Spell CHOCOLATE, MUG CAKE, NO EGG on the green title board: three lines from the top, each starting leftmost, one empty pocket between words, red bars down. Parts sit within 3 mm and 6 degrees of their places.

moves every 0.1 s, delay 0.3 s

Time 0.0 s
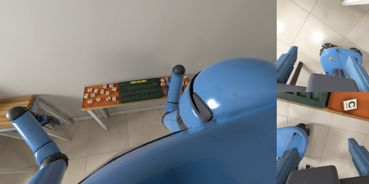C556 R562678377500600500584500555094e544644304 L352678303500600500584500555094e410634250 E467556

hold
R500501499 L500500498
R500503499 L501500494
R499504496 L502502484
R499503493 L503503472
R498503490 L503504458
R498503488 L504506447
R498504487 L505507442
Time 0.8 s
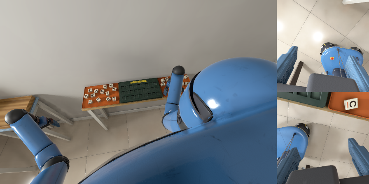C556 R562680375500600500584500555094e543645301 L352679296500600500584500555094e412637245 E467556

R498506486 L505507440
R497507487 L505507440
R497508488 L505508440
R498507488 L505508441
R498507487 L505507441
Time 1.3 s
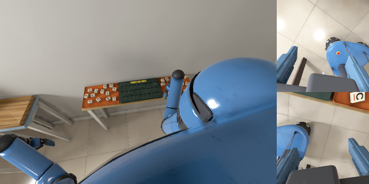C556 R561682370500600500584500555094e542647296 L355682268500600501584500555094e421644232 E467556

R498506488 L505506447
R498504491 L504505457
R499504494 L502504471
R499502497 L500502485
R500501499 L500501494
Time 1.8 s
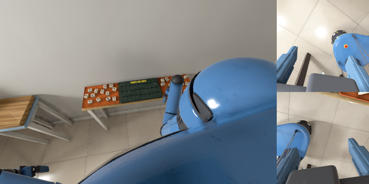C556 R559686363500600500584500555094e540648288 L358686235500600501584500555094e434648219 E467556

hold
hold
hold
hold
B502499498
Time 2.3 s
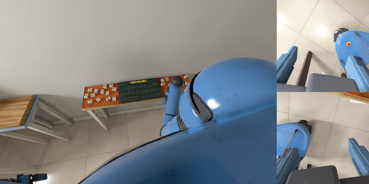C556 R559687361500600500584500555094e540649287 L358687230500600500584500555094e435649218 E467556

B506496494
B511491488
B516486482
B522483476
R501502503 B526479471
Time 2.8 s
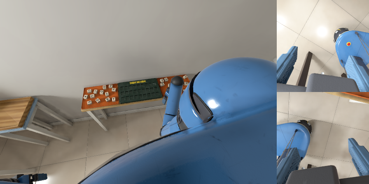C555 R560687362500600500584500555094e540649288 L359687231500600500584500555094e435649220 E467556

B530476467
B532473465
B534472462
B535471460
B537470459
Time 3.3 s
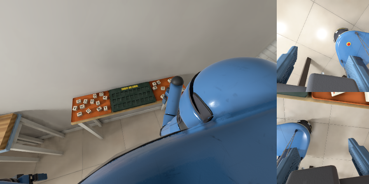C556 R559687361500600500584500555094e540649287 L358687230500600500584500555094e435649218 E467556

B536470460
B535471461
B533473463
B530475466
B526478470
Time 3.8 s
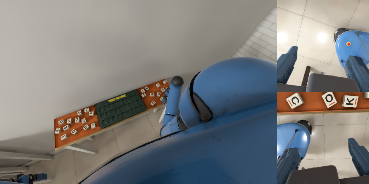C556 R559687361500600500584500555094e540649286 L358687230500600500584500555094e435649217 E467556

B522482475
B518487481
B513491486
B507494492
hold
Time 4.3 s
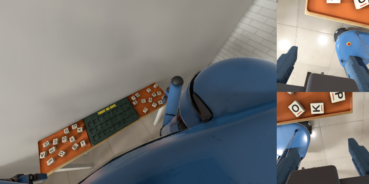C556 R559687361500600500584500555094e539649286 L358687230500600500584500555094e434649217 E467556

hold
hold
hold
hold
hold
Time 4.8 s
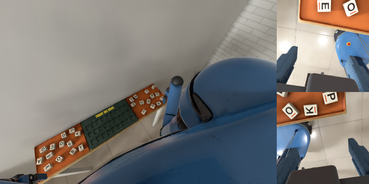C556 R559687362500600500584500555094e540649287 L358687231500600500584500555094e435649219 E467556

E506501
E527505
E558510
E588515
E602518
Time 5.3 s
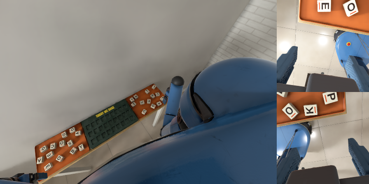C556 R561687360500600500585500553094e541649286 L358687232500600500585500553094e435649219 E468556

E597517
E571513
hold
hold
hold
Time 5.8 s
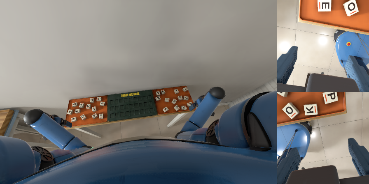C561 R611686321500600500600500510094e559647263 L372686297500600500600500510094e434647251 E495561

hold
hold
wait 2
R500502500 L500502500
R500507500e500508500 L500507500e500508500
R500515499e500517500 L500515499e500517500
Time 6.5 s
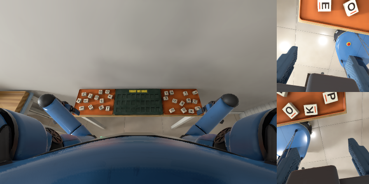C562 R618686310500600500600500501094e561647258 L378686309500600500600500501094e436647257 E500562

R500522500e500521500 L500522500e500521500
R500526500e499521499 L500526500e501521499
R500524500e499521499 L500524500e501520499
R500521500e500520500 L500520500e500520500
R500518500e500520500 L500518500e500520500
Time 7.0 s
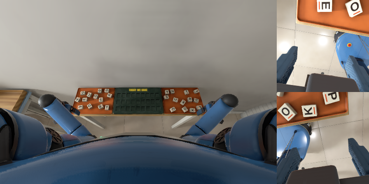C562 R618687310500600500600500501094e561647258 L378687309500600500600500501094e436647257 E500562

R500519500e500520500 L500519500e500520500
R500519500e500520500 L500519500e500520500
R500514500e501520501 L500514500e499520501
Re501512501 L500506500e499512501
hold
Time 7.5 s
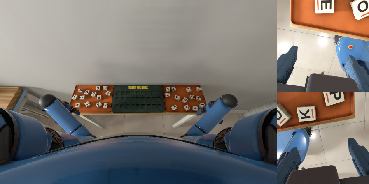C562 R618687310500600500600500501094e561647258 L378687309500600500600500501094e436647257 E500562

hold
hold
hold
L501500503500498500460
L504501507500494500460
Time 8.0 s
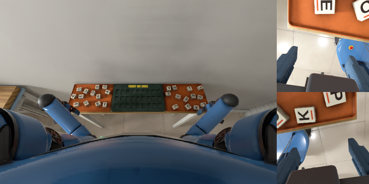C562 R618686310500600500600500501094e561647258 L378686309500600500600500501094e436647257 E500562

L509502516500486500460
L514503527500478500500
L519504537500469500461
L523505544500463500500
L525505547501460500500
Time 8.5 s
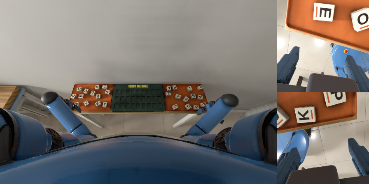C562 R618686310500600500600500501094e561647258 L381686314500600500599500517080e435647258 E500562

L525505548501459500500
L524505548501459500500
L524504546501461499500
L521503539501467499500
L516502531501474500500
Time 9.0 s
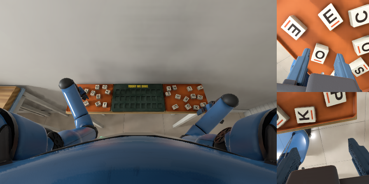C562 R618686310500600500600500501094e561647258 L394689339499600499562501578048e433645269 E500562

L509502519501484500500
L504501509500492500500
L501501503
L500500501
hold
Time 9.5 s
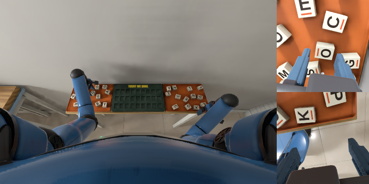C562 R618686310500600500600500501094e561647258 L402691356500600499518501598048e431641282 E500562

hold
L499505500
L499510500
L499512500
L500512500
L500508500
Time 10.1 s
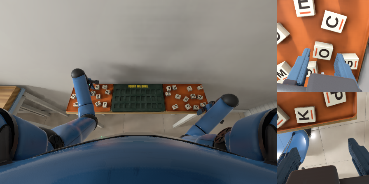C562 R618686310500600500600500501094e561647258 L402693357500600500517501599048e431641283 E500562

L500504500501500500460
L500501500501500500460
L500500499500500500460
L500500500500500500460
L500500500500500500490
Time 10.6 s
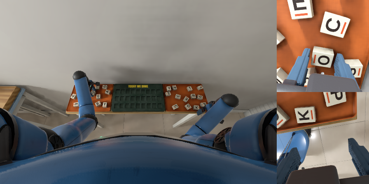C562 R618686310500600500600500501094e561647258 L402698357500600500517500599048e432641282 E500562

L500500500500500500490
R500500500500500500460 L500498500500500500490
R498500502500500500460 L500490500
R494501504500499500460 L500482500
R486501510 L502479500
R477502518500498500462 L506481500
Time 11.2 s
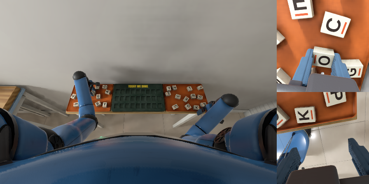C562 R618686310500600500600500501094e561647258 L402697357500600500517500599037e432641282 E500562

R469503525500497500500 L516487501500499500500
R463503529500497500500 L529493501500498499500
R461503531500497500500 L544498502499497499500
R461504531501497501500 L555500502499496500500
R460504532501496501500 L560500503500496500500
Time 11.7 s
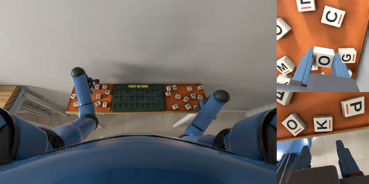C562 R608687318500600500600500504048e559647258 L406688357500600501516500599037e433641283 E500562

R460504532501496501500 L563500503500496500500
R460504532500497501500 L563500502500495499500
R460503532500497500500 L562500502500495499500
R460502531501496500500 L562500503500496499500
R462501530501497501500 L560500503500496499500
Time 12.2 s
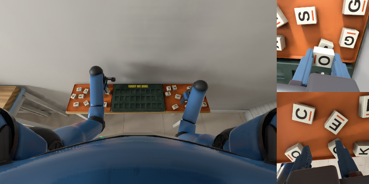C562 R583689337500600500599500511048e557647265 L439687359499600500508500600037e444643280 E500562

R468501526500497501500 L551501502500496499500
R475502521 L540501502501497499500
R484502513501499501500 L525501501
R492501506 L511500501
L504500501500500500500
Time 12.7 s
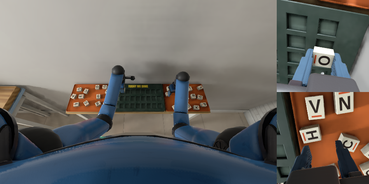C562 R565690352501600499599500517048e555645274 L469688360500600499501501600037e452641283 E500562

R499500500
R500500500
hold
L499501500
R500505500 L499507500500499500500
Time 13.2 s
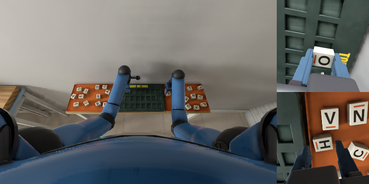C562 R560691355500600500598500517048e554644277 L476688361500600500499500600037e454640285 E500562

R500510500 L500514500
R500512499 L500516499
R501511500 L500514500
R501508500 L500509500
R500504500500500500460 L500503500500500500511
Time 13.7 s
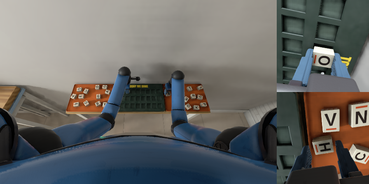C562 R560694356500600500598500517048e554644276 L476692361500600500498500600037e454640284 E500562

R500501500500500500460
R500500500500500500460 L500500500
R500500499500500500460
hold
hold
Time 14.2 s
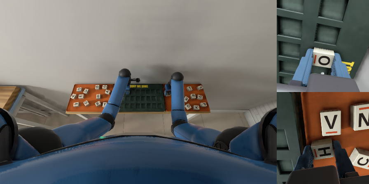C562 R560697356500600500598500517038e554644276 L476696361500600500498500600037e454641284 E500562

R500498500 L500499500
R500490500 L500494500
R499482500 L500489500
R498479500500499500500 L499488499500501500500
R494481500500497500500 L496489498500502500500
R482487501500492500500 L489493494500505500500
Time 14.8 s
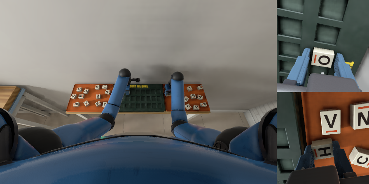C562 R560696355500600500598500517037e554644276 L476695361500600500498500600048e454641284 E500562

R468493502500487500500 L481496491500510500500
R452496503500480500500 L470498486500515500500
R440498503500475500500 L462499483500518500500
R434499503500472500500 L459501481500520500500
R432500503500471500500 L458501480499521500500
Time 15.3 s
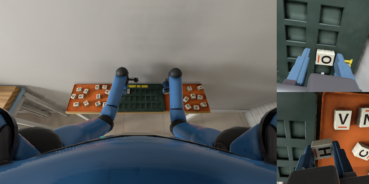C562 R549687356500600500594500533037e550644278 L469690358500600500511500599048e450643279 E500562

R432500504500471501500 L458500480499522500500
R433500504500471501500 L459500481500522501500
R432500504500471501500 L459500480500521501500
R432500504500472501500 L458500480500521500500
R432499504500472501500 L458500481500521500500
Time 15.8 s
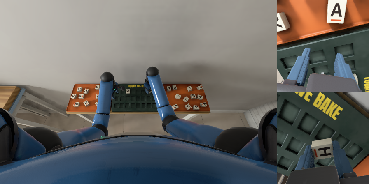C562 R516687358501600500568500574037e541641283 L449690348501600500545500589048e445646270 E500562

R435499504500472501500 L460500482500520501500
R445500504500476501500 L466502484500517501500
R457501503501482501500 L474503488500514501500
R474501502501489501500 L484502493500509501500
R488501502500495500500 L493501496499504501500
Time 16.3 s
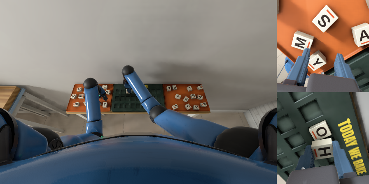C562 R476687360500600499514501599037e520629296 L424690336501600500579499562048e442647259 E500562

R496500501500498500500 L498501498
hold
hold
hold
R501508500 L500505500
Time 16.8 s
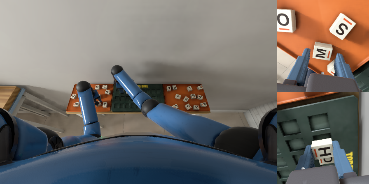C562 R465688360500600500499500600037e514625298 L417691333500600500585500552048e441647259 E500562

R501516500 L500510499
R501517500 L501512499
R500513500 L500511500
R500508500 L500508500
R500505500500500501513 L500504500501500500460
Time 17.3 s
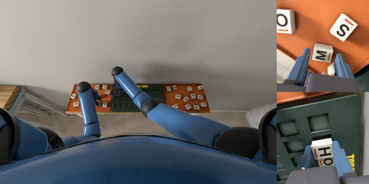C562 R465693360501600500499500600037e514624298 L417694333500600500585500552048e442648258 E500562

L500501500501500500460
L500499500500500500460
hold
L500500500500500500460
L500500500500500500490
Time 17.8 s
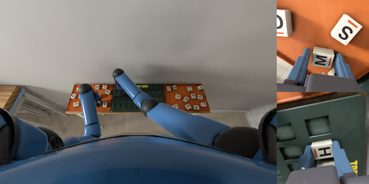C562 R465696361499600500499500600037e514624299 L417697333500600500585500552048e442648257 E500562

R500499500 L500498500500500500490
R500494500 L500491500500500500490
R501489500 L500482500
R502488499500501500500 L501479500500501500500
R506489499500503499500 L502481500500503500500
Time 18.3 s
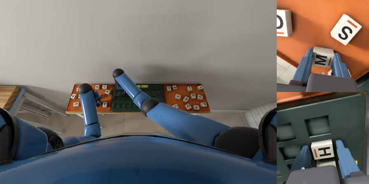C562 R465696361500600500499500600050e514624299 L417697333500600500585500552037e442648258 E500562

R517493498500508499500 L506487501500509500500
R529497497500514500500 L510493503500516500500
R544499496500520500500 L515497504500523500500
R555500494500526500500 L518499505500528500500
R560500493500529500500 L520499506500531500500
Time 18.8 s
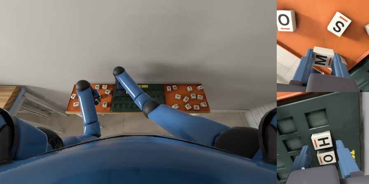C562 R471690360500600500508500600050e520629295 L419688334500600500590500543037e442647259 E500562

R562500493500530500500 L520499506500533500500
R563500494499530500500 L520500506500533500500
R563501494499530500500 L520500506500533499500
R563501494500530499500 L520500506500533499500
R563500494500530499500 L520500506500533500500
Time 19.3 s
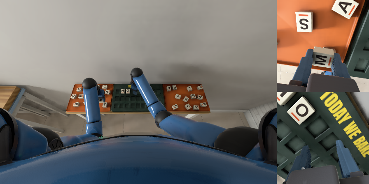C562 R502690357499600501557500582050e537640284 L429687337500600500599500487037e443647260 E500562

R563500494500530499500 L521499506500533500500
R563500494499530499500 L521499506500532500500
R562500494499530500500 L520500506500532500500
R562500494500530500500 L520500506500533500500
R562501494500529499500 L520500506500533499500
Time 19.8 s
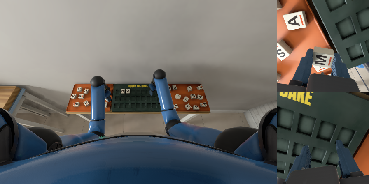C562 R537690354500600500593500538050e549644275 L441687340500600500572500430037e444647263 E500562

R560501495500528499500 L519500505500531499500
R551502495500524499500 L516501504500526500500
R540502496500519499500 L512501504501520500500
R525502498500512499500 L508501503501513500500
R512502500500506499500 L503501501500506500500
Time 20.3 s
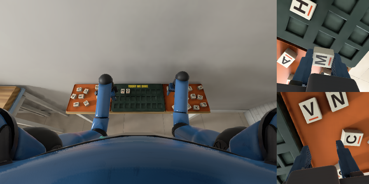C562 R570690351499600500599501483050e557645273 L452687344500600500518500402037e446646266 E500562

R504501500
hold
L500500499500500500500
hold
hold
